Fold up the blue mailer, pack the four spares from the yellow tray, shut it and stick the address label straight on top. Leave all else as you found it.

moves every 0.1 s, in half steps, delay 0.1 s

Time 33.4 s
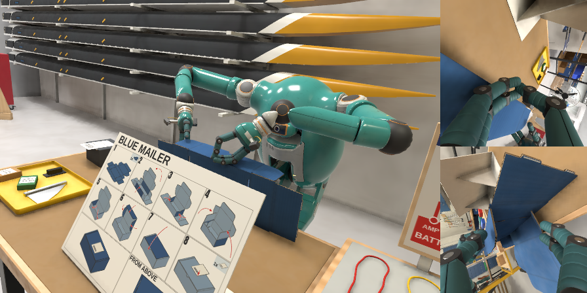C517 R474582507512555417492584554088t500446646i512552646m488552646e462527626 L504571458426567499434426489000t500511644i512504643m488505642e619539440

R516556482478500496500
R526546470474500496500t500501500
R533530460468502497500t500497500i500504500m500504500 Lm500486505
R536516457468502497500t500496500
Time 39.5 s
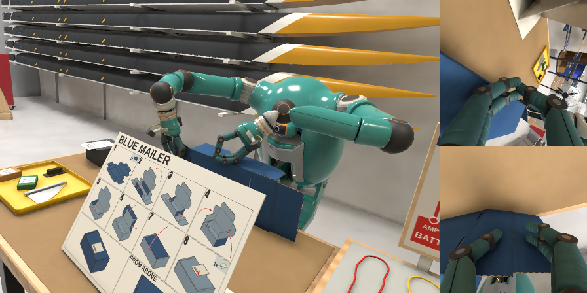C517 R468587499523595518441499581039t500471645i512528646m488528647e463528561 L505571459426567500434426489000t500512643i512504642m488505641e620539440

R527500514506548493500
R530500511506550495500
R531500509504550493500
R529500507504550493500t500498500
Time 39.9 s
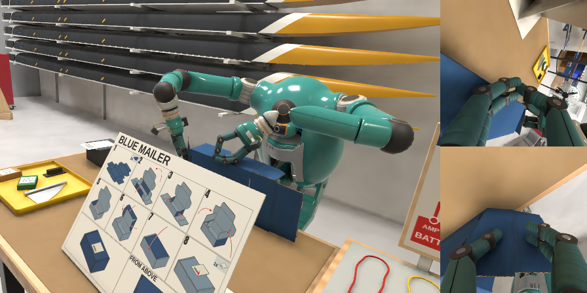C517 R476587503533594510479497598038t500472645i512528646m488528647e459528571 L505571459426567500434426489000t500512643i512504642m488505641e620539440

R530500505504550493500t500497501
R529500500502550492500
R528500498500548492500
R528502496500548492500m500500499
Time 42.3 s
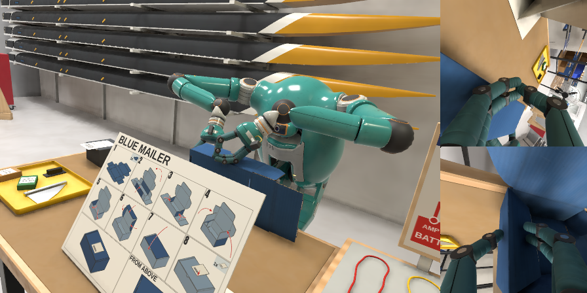C517 R493592494477576440593499463033t500475644i512524646m488528646e456534584 L505571459426567500434426489000t500512643i512504642m488505641e620539440

R478516475494546507500t500505499i500497500m500494500e537648453
R478520477496540505500t500507498i500496499m500494499e542618456
R475516478496526505500t500508498i500495499m500493499e530566471
R474512482499512504500t500508498i500495499m500493499e512526489
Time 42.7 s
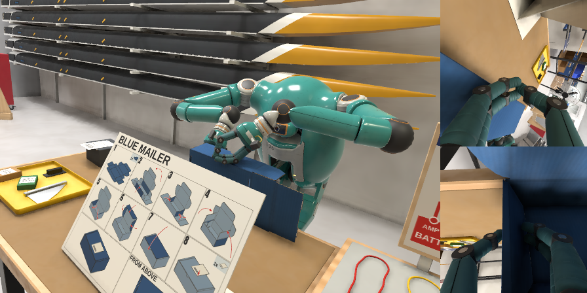C517 R489594490457572446577499437025t500478644i512519645m488523645e463564574 L505571459426567500434426489000t500512643i512504642m488505641e620539440

R481506488t500508498i500496499m500493499
R487504494502502501500t500508498i500495499m500493499
R487504496t500509498m500492499
R487504496i500494499m500491499
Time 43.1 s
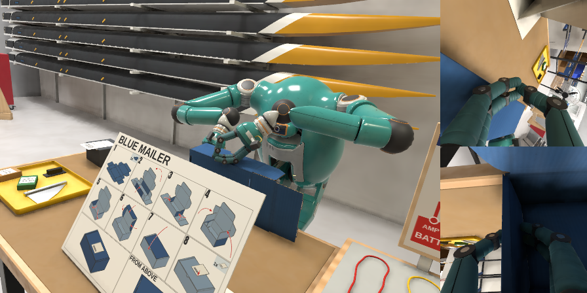C517 R488595489456572447577500436022t500481644i512518645m488522645e463564573 L505571459426567500434426489000t500512643i512504642m488505641e620539440

R486504498t500510497i500493498m500489498
Ri500492497
R486504498t500511496i500491497m500487497
hold
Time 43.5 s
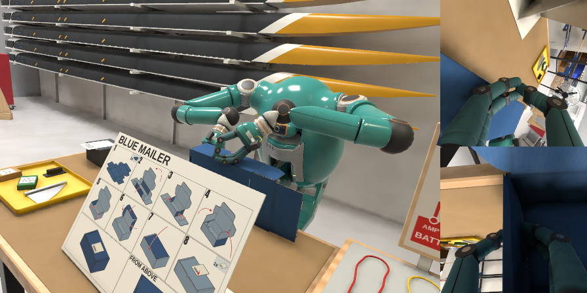C517 R488595489456572446577499436021t500482644i512518645m488522646e463564574 L505571459426567500434426489000t500512643i512504642m488505641e620539440

R488504498t500512496i500490497m500487497
R489504501
Rt500513495i500489496m500486496
R491504502
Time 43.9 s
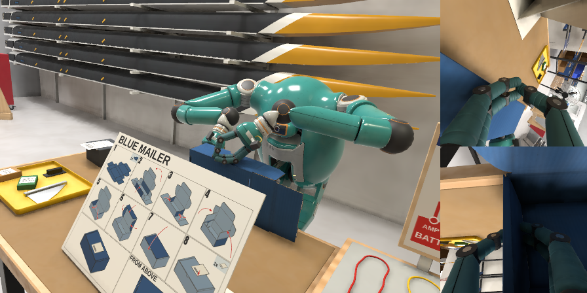C517 R488595489456572446577499436019t500483644i512517645m488522646e463564574 L505571459426567500434426489000t500512643i512504642m488505641e620539440

R493504502t500514494i500487495m500484495
R493504504t500517493i500484494m500481494
hold
Rt500518492i500483494m500480494
R493504502
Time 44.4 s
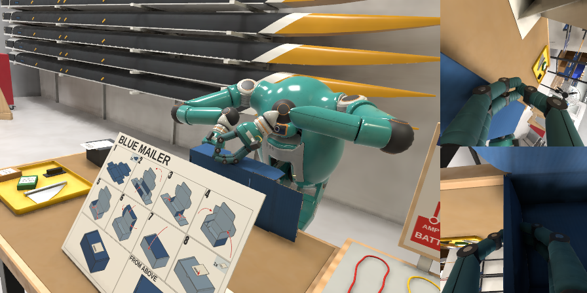C517 R488595490456572446577499436018t500484644i512517645m488521646e463565574 L505571459426567500434426489000t500512643i512504642m488505641e620539440

Rt500519491i500482493m500480493
Rt500521490i500482493m500480493
Rt500522489i500482492
hold
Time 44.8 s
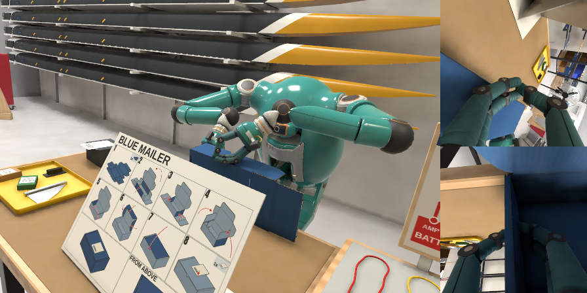C517 R487595490455572447576500435009t500486643i512512644m488514645e463565575 L505571459426567500434426489000t500512643i512504642m488505641e620539440

Rt500522488i500482492m500484494
Rt500522489i500483493m500489496
hold
R499502498t500517493i500488495m500493498
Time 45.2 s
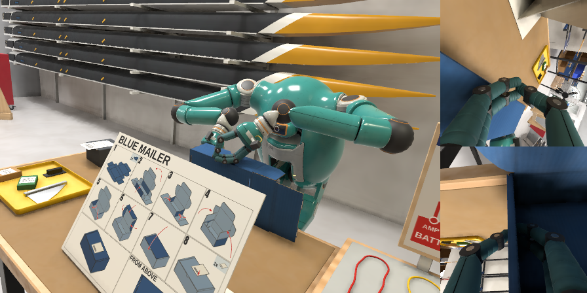C517 R487595490455572447576500435003t500489643i512509644m488509644e463565575 L505571459426567500433426489000t500512643i512504642m488505641e620539440

Rt500511495i500491496m500497499
R497502495t500508497i500494498m500500501
R496504493t500506498i500496498m500501501
R494504492t500504498i500497499m500502501
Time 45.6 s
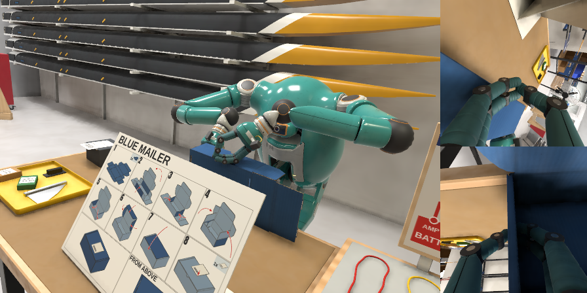C517 R487595490455572447576500435005t500488644i512510644m488511645e463564575 L505571459426567500434426489000t500512643i512504642m488505641e620539440

R494504492t500503499m500502501
R494504492t500502499i500497499m500503501
Ri500498499m500500499
Rt500502499m500499499
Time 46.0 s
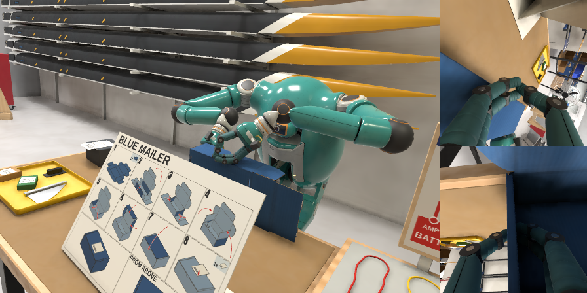C517 R486595490455572447576500435007t500487644i512510644m488513646e463564575 L505571459426567500434426489000t500512643i512504642m488505641e620539440

Ri500499500 Li500487504
hold
Rt500505499i500498500m500498500 L499538502
Rt500514495i500490496m500491497 L502514501
Rt500524488i500483492m500484493 L505486497m500486505
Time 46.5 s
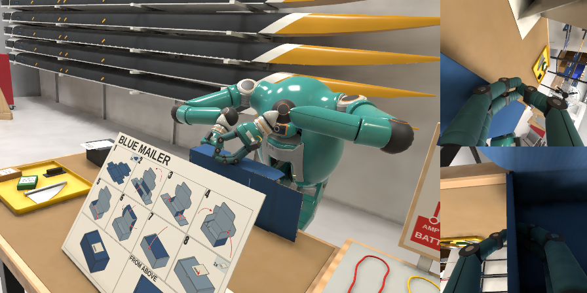C517 R486595489455572447576500435006t500487644i512510644m488511645e463565575 L505571459426567500433426489000t500512643i512504642m488505641e620539440

Rt500526485i500480489m500482491 L521460485499500502500t500509503i500480506m500478507
Rt500521489i500481491m500484493 L541442475496502505500t500527504i500467505m500469506
Rt500517492i500484493m500487495 L568440462494504505500t500538501i500463502m500462502
R498502499 L588448451491506503500t500517500i500483500m500482500e602460508
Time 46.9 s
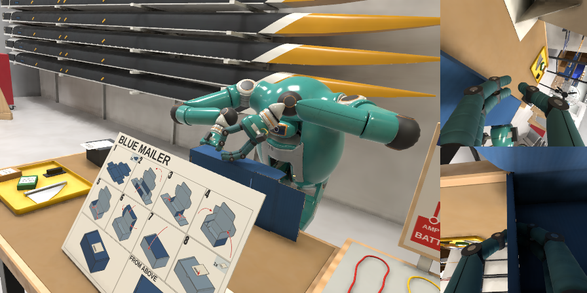C517 R486595489455572447576500435003t500489644i512510644m488510645e463564574 L511562455425567500434426490033t500527647i512476649m488478649e630533439

R491502489m500486494 L596460445490506505500t500496498i500501498m500499498e612462517
R482502478 L598474446492506506500t500495499i500501498m500500498
R477502472 L594516451496504507500t500507499i500491498m500490498
R477502472 L586558457498502508500t500517499i500482499m500482499
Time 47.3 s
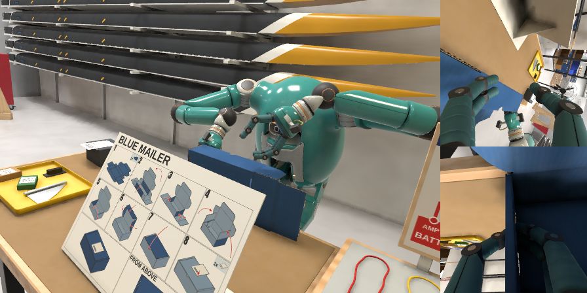C517 R484595487455572447576500435003t500489644i512509644m488510645e463564574 L529554445423564498436423497050t500535646i512468648m488468647e648527442

R477502472t500521489i500483492m500484493 L582584462500502508500t500514500
R479502473t500518490i500486493m500486493e500492492 L580584464501502511500t500507500i500492500m500492500
R486502483t500507497i500494498m500495498 L551556476500500506500
Rt500499500i500501500m500501500 L520522489
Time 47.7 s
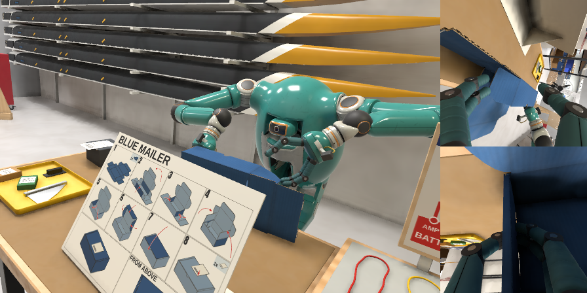C517 R479595481455572447576500435003t500489644i512509644m488510645e463563572 L547568436419558499442419499082t500551645i512451647m488451646e668527450

Rt500498500i500502500m500502500 Lt500499500m500501500
Rt500497500i500503500m500503500 L498502499500500500500
Rt500496500i500504500m500504500
Rt500489501i500512501m500512501 L500502500
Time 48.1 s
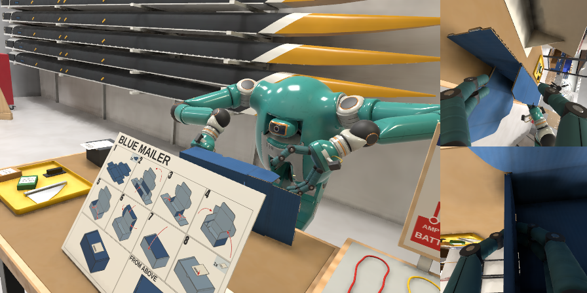C517 R478595480455572447576500435010t500485645i512512645m488513645e463563572 L549571434418557498443418499082t500550645i512451647m488451647e669526452

Ri500512501
Rt500492500
Rt500496500i500505501
hold
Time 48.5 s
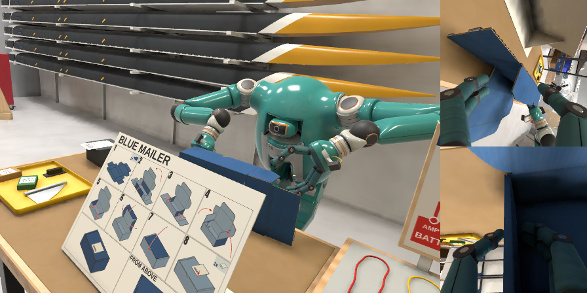C517 R478595480455572447576500435031t500475645i512523646m488524646e463563572 L549571434418557498443418499082t500550645i512451647m488451647e670526452

hold
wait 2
R501498502
R515480519
R532460541
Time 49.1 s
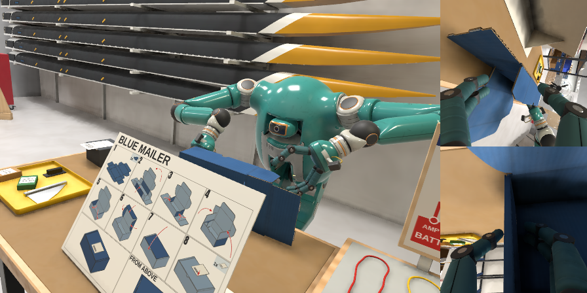C517 R478595481455572448576500435033t500474645i512525647m488524646e463563572 L549571434418557498443418499082t500550645i512451647m488451647e670526452

R541448550
R543446553t500503500i500497500m500498500e492476498
R539448545504488499500t500505500i500495500m500496500
R531448536508472500500
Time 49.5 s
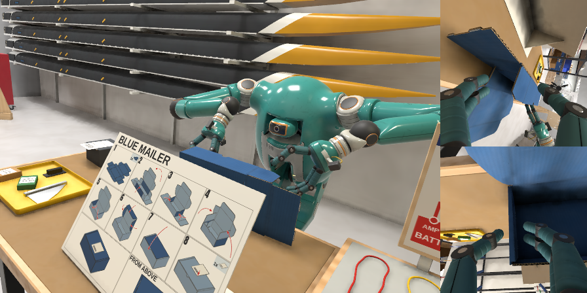C517 R489582492457573446578500438029t500476645i512523647m488523646e461557573 L549571434418557498443418499082t500550645i512451647m488451647e669526452

R518454524513456500500t500504500i500495500m500496500
R507460511517444499500t500504500i500495500m500496500
R503462503521432498500t500504500i500495500m500496500
R502462501521426498500t500504500i500495500m500496500
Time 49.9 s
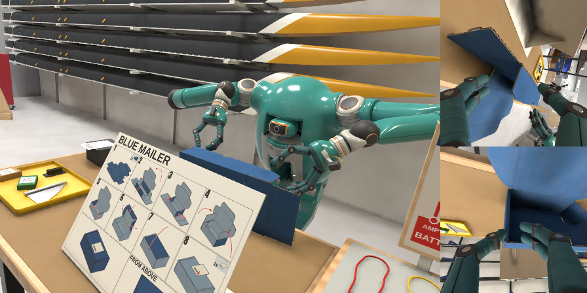C517 R492573495480580443597505474019t500481645i512517647m488518646e457548582 L549571434418557498443418499082t500550645i512451647m488451647e670526452

R501462498519426499500t500504500i500495500m500496500
R501462496518426501500t500504500i500495500m500496500
R502466492514428508500t500504500i500495500m500496500
R503474489506430514500t500504500i500495500m500496500
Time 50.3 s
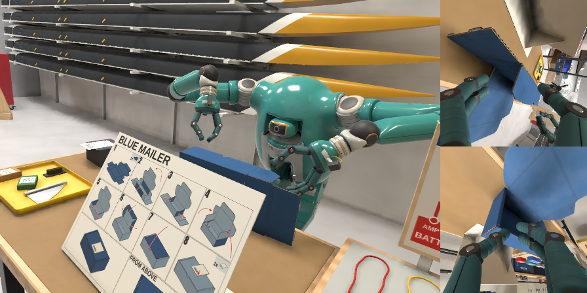C517 R493566495506587451597506523010t500486645i512512647m488514646e456542585 L549571434418557498443418499082t500550645i512451647m488451647e670526452

R504482487498440520500t500504500i500495500m500496500
R503488484491450524500t500504500i500495500m500496500
R503494482486454527500t500504500i500495500m500496500
R502498480481456530500t500504500i500497500m500496500
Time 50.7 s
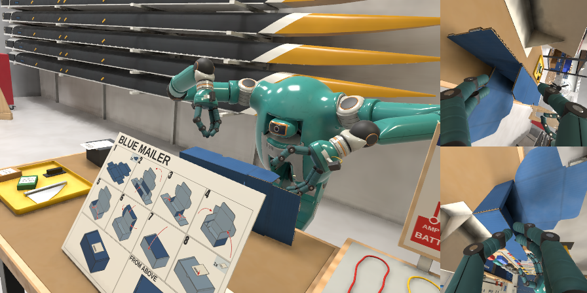C517 R494562491513587452573524564000t500491645i512506647m488509646e457541580 L549571434418557498443418499082t500550645i512451647m488451647e669526452

R503500478474458532500t500504500m500496500
R503502478471460533500m500496500
R503502478472460531500t500506497i500494497m500496498
R501500475472462529500t500516491i500486493m500488494e497508516
